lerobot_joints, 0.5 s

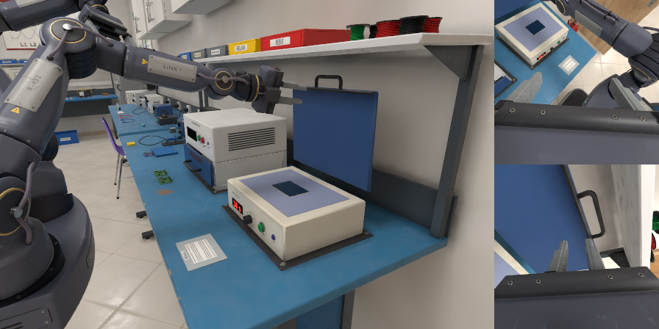R joints -59 66 -71 79 27 -6 120, 736 -62 1176, 98 -10 -17, 14 -28 95, 28. L joints -23 -18 -16 89 17 88 138, 325 202 1314, 28 -68 -68, -79 -57 24, 110. Torso joints 525. Camera 255 -719 1254, 41 85 -32, 89 -45 -3
{"right_j1.pos": -59.2, "right_j2.pos": 65.6, "right_j3.pos": -71.2, "right_j4.pos": 78.6, "right_j5.pos": 26.9, "right_j6.pos": -5.7, "right_j7.pos": 119.5, "right_grip.pos": 25, "left_j1.pos": -23.1, "left_j2.pos": -17.6, "left_j3.pos": -16.0, "left_j4.pos": 89.1, "left_j5.pos": 16.8, "left_j6.pos": 87.7, "left_j7.pos": 137.7, "left_grip.pos": 100, "t1.pos": 525.2}

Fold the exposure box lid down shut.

{"right_j1.pos": -48.5, "right_j2.pos": 64.0, "right_j3.pos": -64.3, "right_j4.pos": 66.0, "right_j5.pos": 14.4, "right_j6.pos": -11.2, "right_j7.pos": 110.5, "right_grip.pos": 25, "left_j1.pos": -23.1, "left_j2.pos": -17.6, "left_j3.pos": -16.0, "left_j4.pos": 89.1, "left_j5.pos": 16.8, "left_j6.pos": 87.7, "left_j7.pos": 137.7, "left_grip.pos": 100, "t1.pos": 525.2}
